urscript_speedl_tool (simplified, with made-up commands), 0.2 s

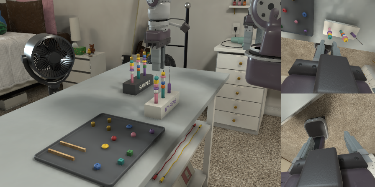R 460 209 1104, 0 100 0, 72 0 69, 94. L 57 235 892, 0 100 0, 47 0 88, 23. Base. Camera 1206, -1 35 94, 100 1 0

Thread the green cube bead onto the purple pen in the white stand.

right: speedl(in_tool([0.000, -0.002, 0.000, 0.00, 0.00, 0.00]), a=5)
right: rq_move(0)
left: speedl(in_tool([-0.036, -0.229, 0.047, 0.00, 0.00, 0.00]), a=5)
left: rq_move(191)
set_base([0.000, 0.000, 0.00])
